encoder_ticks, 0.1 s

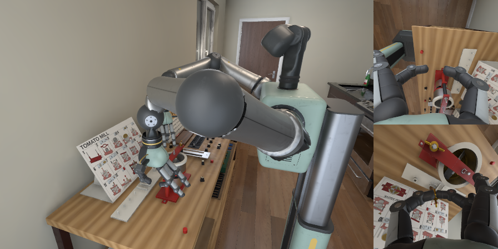R joints 118 14 -119 86 -65 36 34, 562 -50 229, -10 12 -99, -61 77 16, 0, tips 0 -10 129, 23 79 145, 0 7 130, -23 78 145. L joints 141 57 -132 124 -79 23 -31, 430 317 253, 0 -1 -100, 100 0 0, 27, tips 0 23 129, 23 -100 131, 0 -21 131, -23 -102 129. Torso joints 811. Base. Camera 157 804 676, 30 -88 -36, -95 -33 1
3390,2213,698,3021,1306,2457,2431,0,0,-10,129,23,79,145,0,7,130,-23,78,145,3657,2700,551,3461,1153,2315,1699,27,0,23,129,23,-100,131,0,-21,131,-23,-102,129,811,0,0,2048

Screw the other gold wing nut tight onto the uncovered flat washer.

3400,2165,710,3031,1308,2463,2389,0,0,-6,126,23,79,145,0,0,126,-23,79,145,3658,2699,552,3461,1153,2316,1699,27,0,23,129,23,-103,128,0,-21,131,-23,-102,129,811,0,0,2048
